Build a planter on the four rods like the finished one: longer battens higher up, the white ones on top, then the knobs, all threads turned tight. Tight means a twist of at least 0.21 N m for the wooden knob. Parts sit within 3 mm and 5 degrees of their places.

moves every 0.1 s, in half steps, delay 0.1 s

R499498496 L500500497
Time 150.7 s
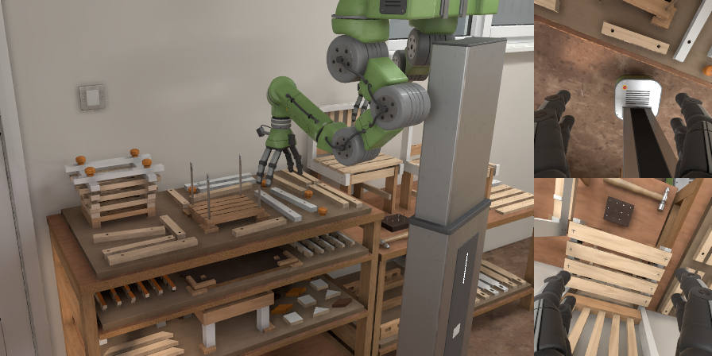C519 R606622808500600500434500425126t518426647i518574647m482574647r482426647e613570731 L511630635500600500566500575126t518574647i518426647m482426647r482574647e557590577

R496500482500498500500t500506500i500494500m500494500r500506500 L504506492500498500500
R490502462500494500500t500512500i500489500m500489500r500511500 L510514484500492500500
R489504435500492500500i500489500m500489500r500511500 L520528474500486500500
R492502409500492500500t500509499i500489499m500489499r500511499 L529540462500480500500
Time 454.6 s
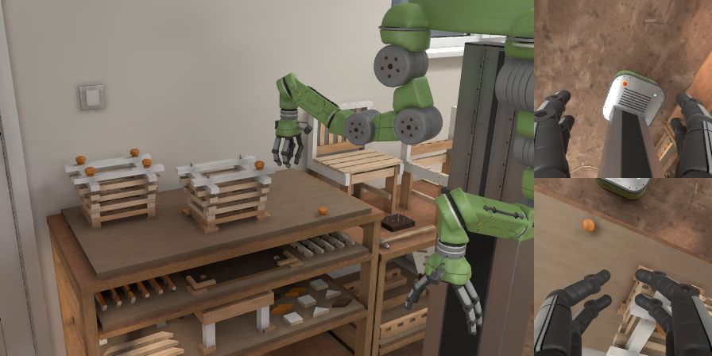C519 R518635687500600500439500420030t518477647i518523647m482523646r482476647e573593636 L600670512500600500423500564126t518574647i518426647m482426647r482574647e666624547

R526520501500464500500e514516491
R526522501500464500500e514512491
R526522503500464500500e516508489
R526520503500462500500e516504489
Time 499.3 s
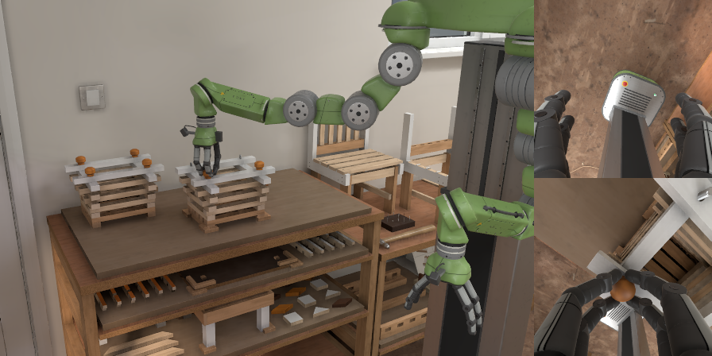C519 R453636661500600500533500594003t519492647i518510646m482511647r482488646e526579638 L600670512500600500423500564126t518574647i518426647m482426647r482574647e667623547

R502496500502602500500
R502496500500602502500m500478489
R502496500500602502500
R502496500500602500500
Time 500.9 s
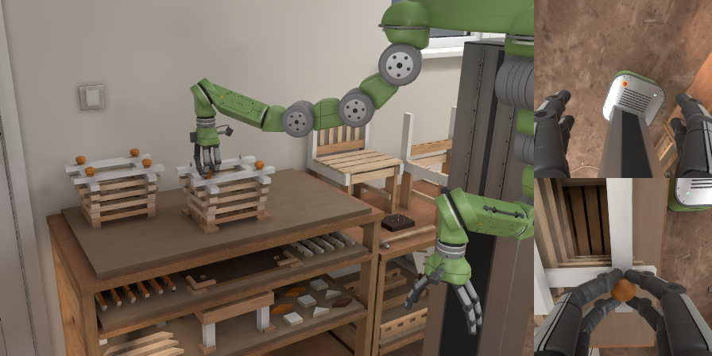C519 R453636660500600500541500409001t520493646i518510646m482510647r482490646e525587639 L600670512500600500423500564126t518574647i518426647m482426647r482574647e667623547

R502498500500592500500
R502498500500578500500
R502496500502556500500
R502496500502536500500
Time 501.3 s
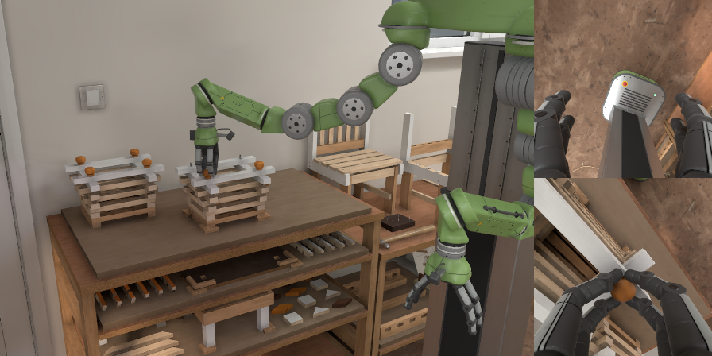C519 R453636660500600500480500402001t520493646i518509646m482510647r482490646e525589639 L600670512500600500423500564126t518574647i518426647m482426647r482574647e667623547

R502496500500526500500
R502496500500524500500
R502496502500522500500
R502496502500522500500
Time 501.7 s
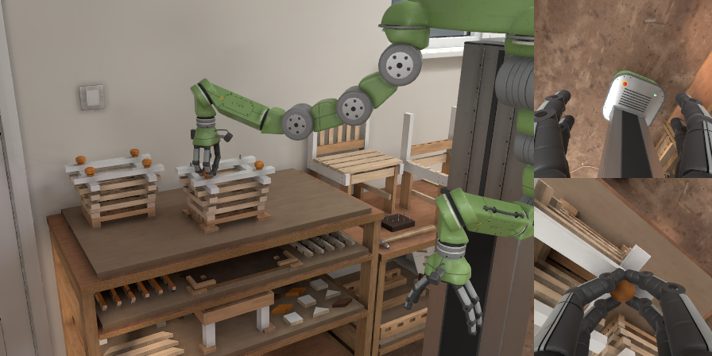C519 R453636660500600500461500408000t520496645i518508645m482510647r482490646e525589639 L600670512500600500423500564126t518574647i518426647m482426647r482574647e667623547

R502496502500518500500
R504496502500512500500
R504496502500508500500
R504496502500506500500
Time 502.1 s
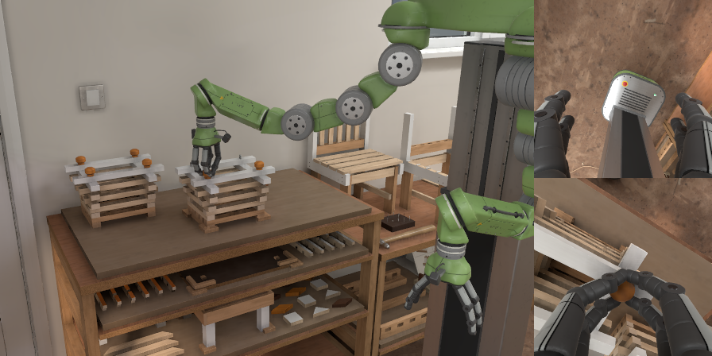C519 R452636660500600500450500413000t520500643i518508645m482509647r482489646e525589639 L600670512500600500423500564126t518574647i518426647m482426647r482574647e667623547

R504496502500508500500
R504496502500508500500
R504496502500508500500
R504496502500508500500
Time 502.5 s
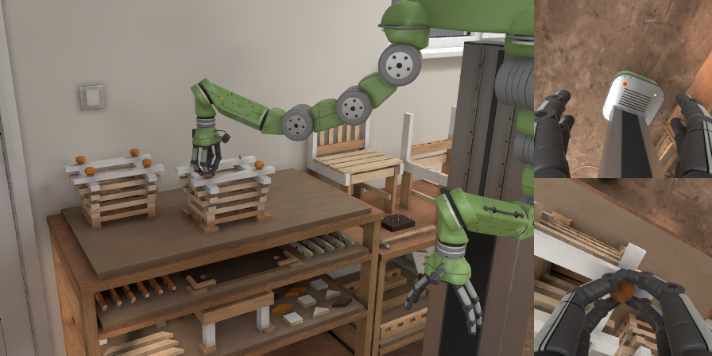C519 R452636660500600500446500416000t520500643i518508645m482509647r482489646e525590639 L600670512500600500423500564126t518574647i518426647m482426647r482574647e667623548

R504496502500508500500
R504496502500508500500
R504496502500508498500
R504496502500508498500
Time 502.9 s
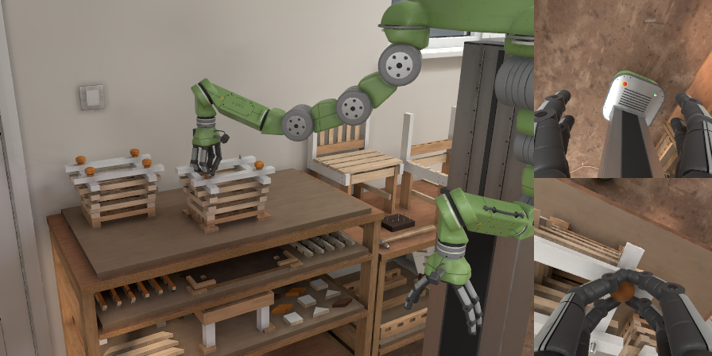C519 R452636660499600500441499419000t520500643i518508645m482509647r482489646e525590639 L600670512500600500423500564126t518574647i518426647m482426647r482574647e667623548

R504496502500514500500
R504496502500520500500
R504496502500522500500
R504496502500524500500
